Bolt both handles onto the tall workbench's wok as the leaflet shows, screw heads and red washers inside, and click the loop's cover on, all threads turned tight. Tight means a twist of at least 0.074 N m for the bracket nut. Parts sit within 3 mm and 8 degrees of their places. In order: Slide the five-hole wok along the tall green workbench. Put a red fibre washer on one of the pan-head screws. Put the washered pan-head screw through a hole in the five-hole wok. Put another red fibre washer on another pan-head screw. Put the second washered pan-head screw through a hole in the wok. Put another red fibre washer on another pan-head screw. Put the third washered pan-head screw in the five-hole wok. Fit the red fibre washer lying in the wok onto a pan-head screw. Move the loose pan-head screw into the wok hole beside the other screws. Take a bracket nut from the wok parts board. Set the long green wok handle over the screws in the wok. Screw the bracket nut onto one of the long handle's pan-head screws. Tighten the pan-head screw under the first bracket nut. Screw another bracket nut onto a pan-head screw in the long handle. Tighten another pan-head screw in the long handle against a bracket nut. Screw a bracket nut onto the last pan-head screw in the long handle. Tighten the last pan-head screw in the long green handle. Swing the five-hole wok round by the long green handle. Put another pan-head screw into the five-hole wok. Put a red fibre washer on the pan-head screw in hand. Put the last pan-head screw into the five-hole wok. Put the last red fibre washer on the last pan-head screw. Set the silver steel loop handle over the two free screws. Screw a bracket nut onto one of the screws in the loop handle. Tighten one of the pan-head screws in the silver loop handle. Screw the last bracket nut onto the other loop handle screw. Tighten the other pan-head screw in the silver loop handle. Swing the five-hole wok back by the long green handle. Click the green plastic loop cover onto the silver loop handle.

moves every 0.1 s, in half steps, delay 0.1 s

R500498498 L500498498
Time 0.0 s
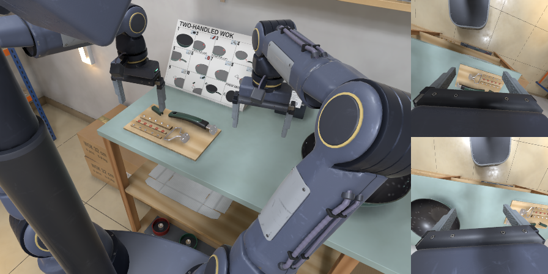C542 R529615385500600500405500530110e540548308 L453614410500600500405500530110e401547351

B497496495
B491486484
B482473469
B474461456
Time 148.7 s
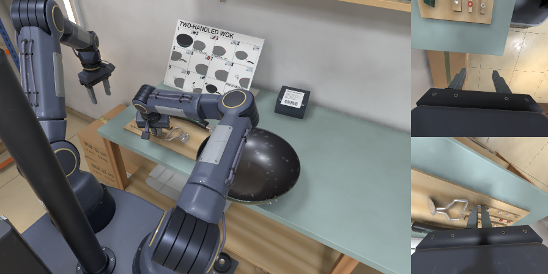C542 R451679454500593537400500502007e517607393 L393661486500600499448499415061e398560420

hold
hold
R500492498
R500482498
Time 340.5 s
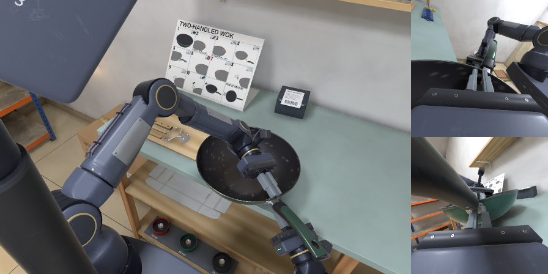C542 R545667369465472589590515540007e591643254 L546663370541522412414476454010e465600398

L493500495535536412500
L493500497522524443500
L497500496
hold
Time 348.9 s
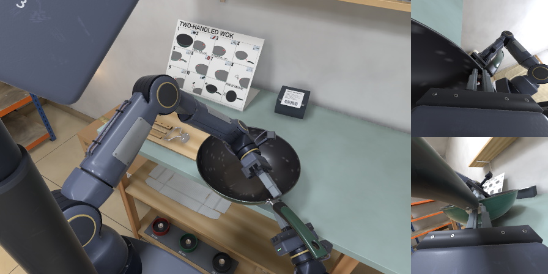C542 R545667369465472589590515540007e591642254 L547663370547526415444435449010e466596395

L493498497538538406500
L493498497538538406500
L491500497540538405500
L493502497534532419500
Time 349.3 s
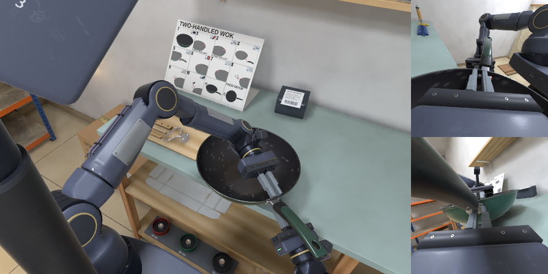C542 R545667369465472590590515540007e591642254 L546663370538522410408500461010e465603399

L496502499518518454500
hold
hold
L500500500502498500500
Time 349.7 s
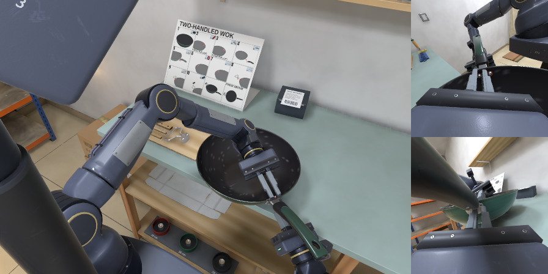C542 R545667369465472590591515540007e591642254 L545663369533522408408530474010e465606400

L498498498500500500500
hold
hold
hold
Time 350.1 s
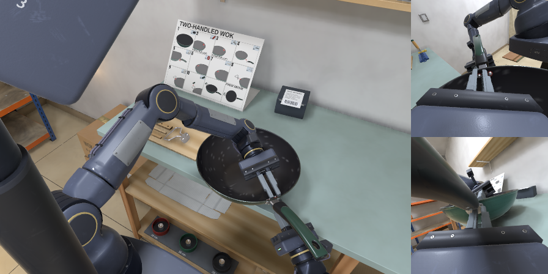C542 R545667369465472590590515540007e591642254 L545663369533521408408530474010e465606400

L498498498500500500500
hold
hold
hold
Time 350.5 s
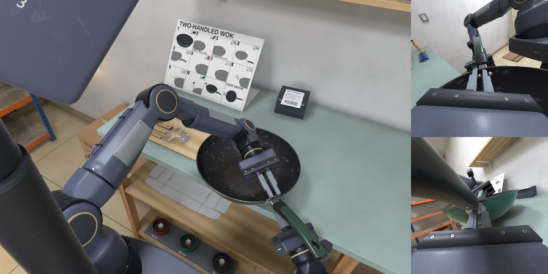C542 R545667369465472589590515540007e591642254 L545663369533521408408530474010e465606400

hold
L498498498500500500510
L498498498500500500503
L500500500495492517500
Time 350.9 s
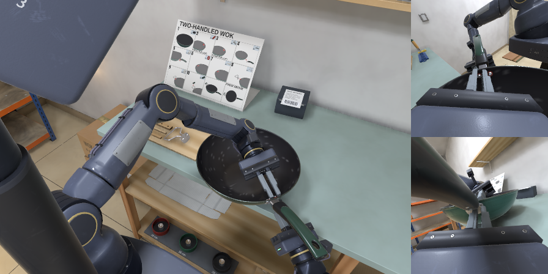C542 R545666369465472589590515540007e591642254 L545662369533521408408530474010e465606400

L502500502481476552500
L505500503470466581500
L504502501464462592500
L504502501460462597500
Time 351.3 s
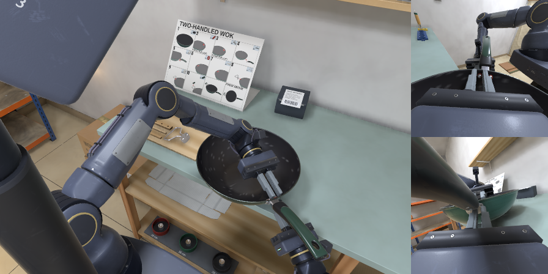C542 R545667369465472589590515540007e591642254 L546662370539522411410489458013e464603399

L502502502460462597500
L500504502462462592500
L500504502462462594500
L500504502460462595497
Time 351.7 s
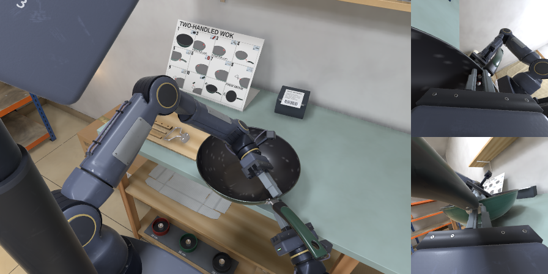C542 R545667369465472589590515540007e591642254 L547663371547526416453427451013e465597396

L500504502462462594500
L498502500469468577500
L496500501483482542500
hold
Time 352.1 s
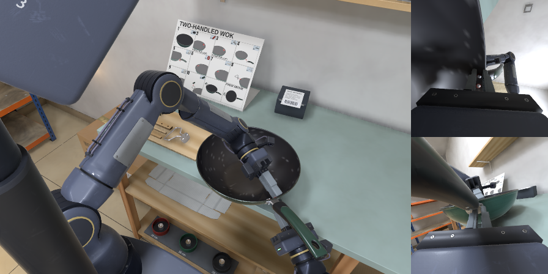C542 R545666369465472589590515540007e591642254 L547664371549535420514406468011e468590390

hold
L498498498
hold
hold
L497498496
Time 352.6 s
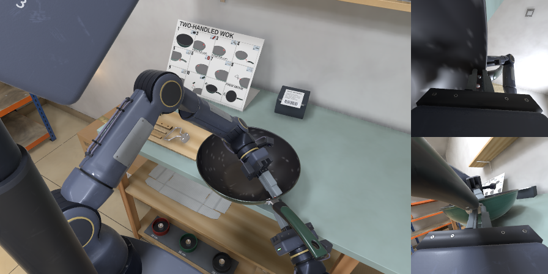C542 R545666369465472589590515540007e591642254 L547664371549535420515406469011e468590390

hold
L499500496
L499500496
hold
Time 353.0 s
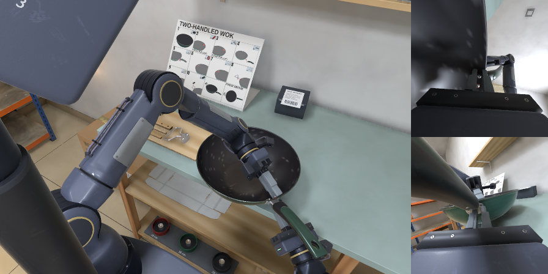C542 R545667369465472589590515540007e591642254 L547664371549535420515406468011e468590390

L497498496500500500495
hold
hold
hold
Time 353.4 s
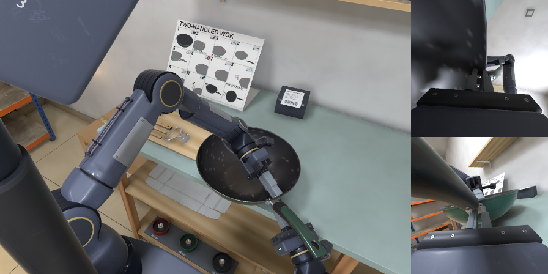C542 R545667369465472589590515540007e591642254 L547664371549535420515406468011e469589390

L499500496501504494500
L499498494516516463500
L499494494530528430500
L497494492537536410500
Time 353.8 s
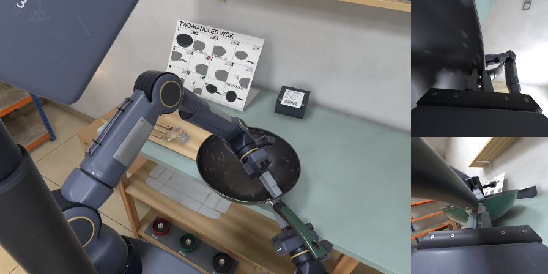C542 R545667369465472589590515540007e591642254 L547664371549533419498408461010e468591391

L495494493538538406500
L495496493538538404500
L495496493538538406500
L493498493540538405500
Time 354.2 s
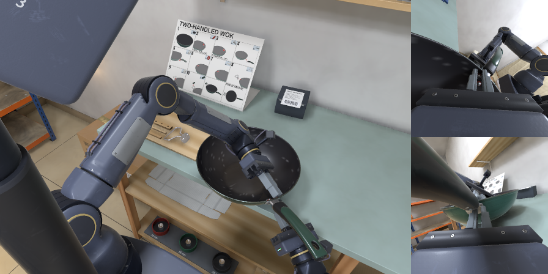C542 R545667369465472589590515540007e591642254 L547663370545524414435444450010e465597396

L493498493542538403500
L493500495540538405500
L495502495535534412500
L495502497522522443500
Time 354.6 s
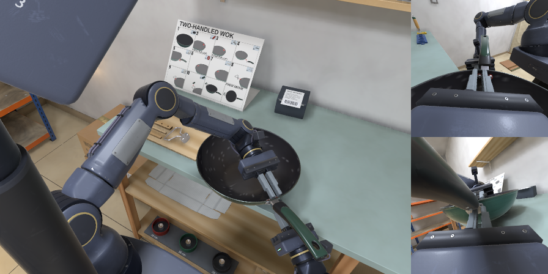C542 R545667369465472589590515540007e591642254 L545662369536522409407512466010e464604399

hold
hold
hold
hold
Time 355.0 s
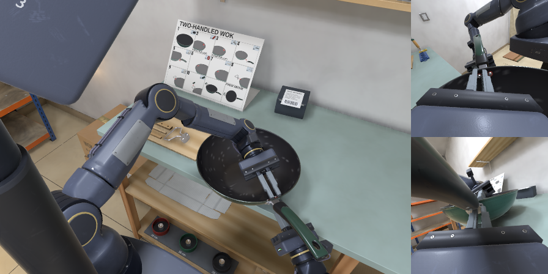C542 R545667369465472590590515540007e591642254 L545663369534522408408530473010e464606400

L500502498502500500510
L500502498502500500503
L500500500493490519500
L502500502478476557500
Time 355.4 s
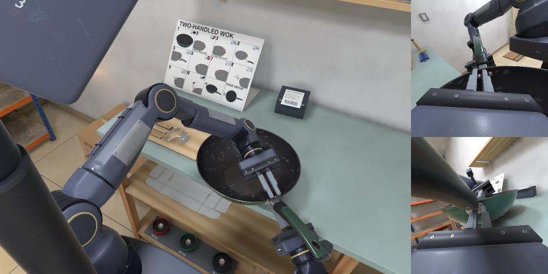C542 R545667369465472590591515540007e591642254 L545663369534522409408530474012e464606400

L505498503466466583500
L504502501460462597500
L502502502460462595500
L502502502462462594500
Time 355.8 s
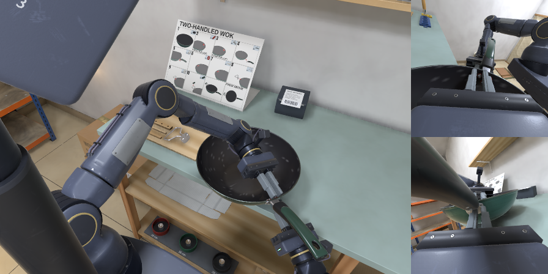C542 R545667369465472589590515540007e591642254 L546663370542522412417469453013e464602399

L500502502462462594500
L500502502462462592500
L500504502460462595497
L500504502460462595500
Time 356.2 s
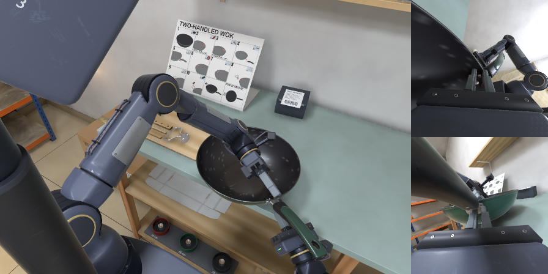C542 R545666369465472589590515540007e591642254 L547664371548529417471416454013e466595395

L498502502471470574500
L498500500486484537500
hold
hold
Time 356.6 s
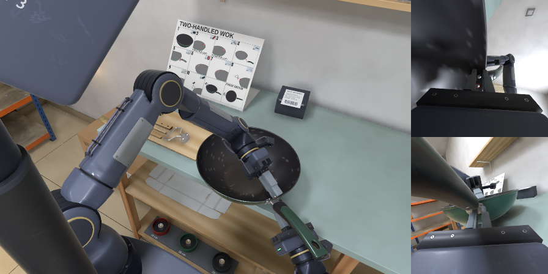C542 R545666369465472589590515540007e591642254 L547664371549535420516406468012e468590390

hold
hold
hold
hold
L497500496
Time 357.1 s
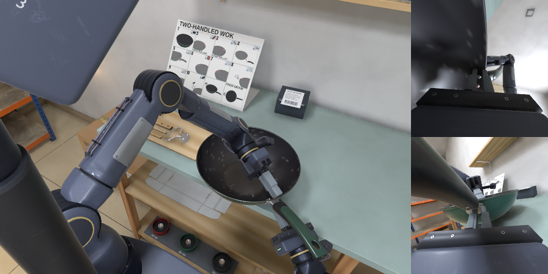C542 R545666369465472589590515540007e591642254 L547664371549535420515406468011e468590390

hold
hold
hold
L497500496500500500495
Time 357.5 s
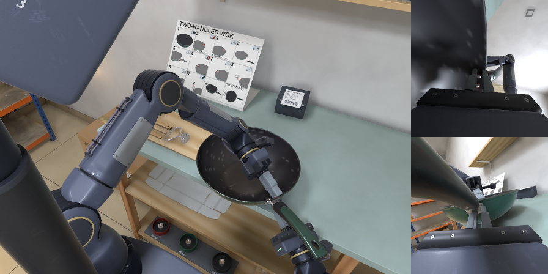C542 R545667369465472589590515540007e591642254 L547664371549535420515406468011e468590390

hold
hold
hold
L499498496501504494500
